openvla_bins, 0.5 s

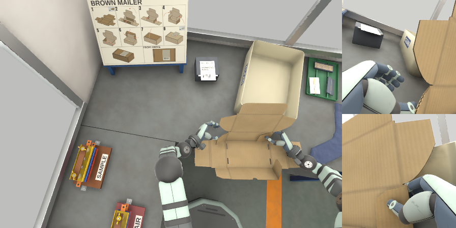R 456 108 982, -93 -8 37, 12 -99 9, 0, tips 20 38 101, 17 52 105, 3 46 103, -10 48 102. L 224 83 981, 94 11 31, 0 94 -35, 40, tips 13 -13 104, 18 -65 105, 4 -66 105, -10 -66 102. Base. Camera 1827, 0 -33 -94

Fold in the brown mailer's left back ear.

128 128 128 128 128 128 0 128 128 128 128 128 128 128 128 128 128 128 128 129 131 127 124 129 126 149 128 131 128 128 125 128 128 125 128 128 125 128 128 128 128
